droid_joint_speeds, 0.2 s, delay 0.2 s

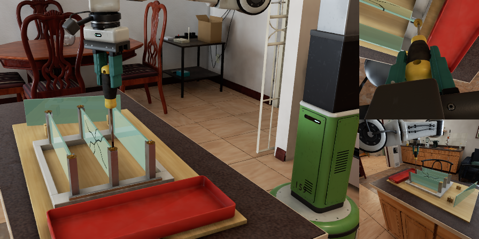R joints 15 95 -87 91 96 -93 -135, 869 237 308, -1 0 -100, -53 85 1, 31. Torso joints 564. Base. Camera 1110 1123 551, -40 -85 -35, -90 43 1

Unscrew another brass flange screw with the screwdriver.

[0.01, 0.03, -0.05, 0.03, 0.02, 0.07, 2.08, 0.77, 0.007, 0.000, 0.000, 0.00]
